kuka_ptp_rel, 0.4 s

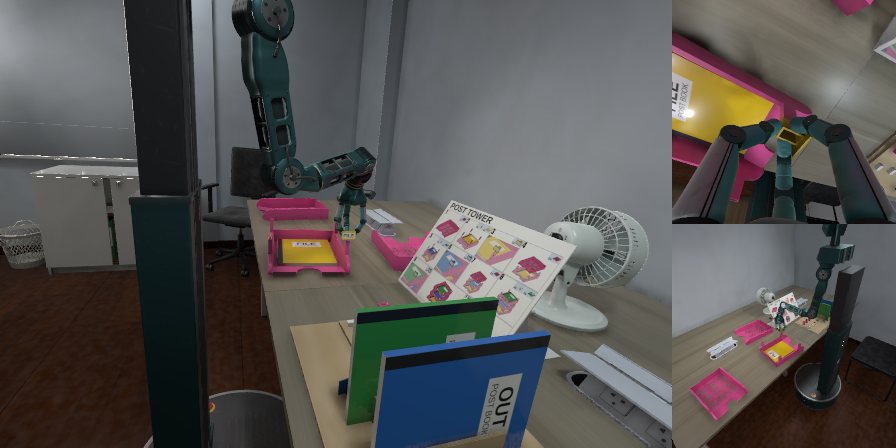R joints -23 4 101 34 -88 123, 369 185 884, -6 -4 -100, -10 -99 5, 14, tips 0 -12 152, 14 8 152, -15 9 153. Torso joints 789. Base. Camera 29 -840 1211, 27 92 -27, 96 -26 7

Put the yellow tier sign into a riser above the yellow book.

PTP_REL {A1 0.03, A2 -0.04, A3 -1.93, A4 0.07, A5 1.58, A6 -1.08}
GRIP(0.4)
